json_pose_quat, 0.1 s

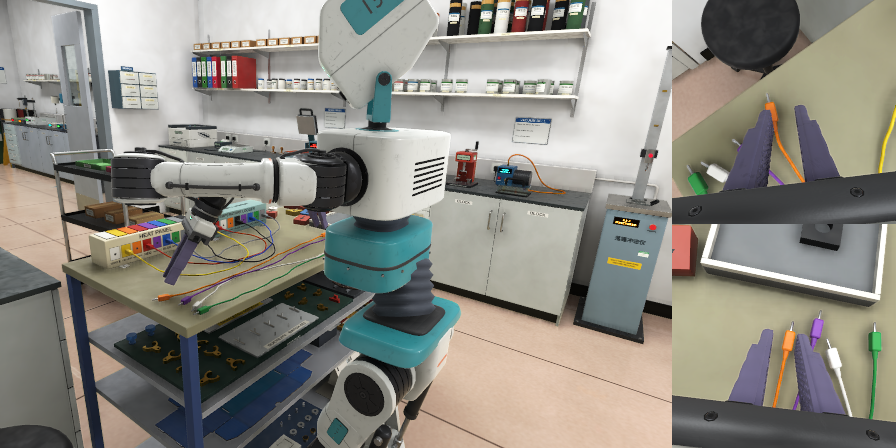R 451 -318 52, 3 -50 -86, -100 -6 0, 25. L 448 302 52, 24 44 -86, 88 -48 1, 25. Base. Camera -395 849 471, 53 -80 -28, -82 -56 4
{"right": {"position": [0.451, -0.318, 0.052], "rotation": [0.179, 0.702, -0.663, 0.190], "gripper": 0.025}, "left": {"position": [0.448, 0.302, 0.052], "rotation": [0.130, -0.829, -0.495, -0.225], "gripper": 0.025}, "base": [0.000, 0.000, 0.000]}

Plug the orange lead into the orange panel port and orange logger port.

{"right": {"position": [0.443, -0.324, 0.047], "rotation": [0.186, 0.675, -0.690, 0.183]}, "left": {"position": [0.439, 0.312, 0.047], "rotation": [0.140, -0.817, -0.515, -0.219]}}
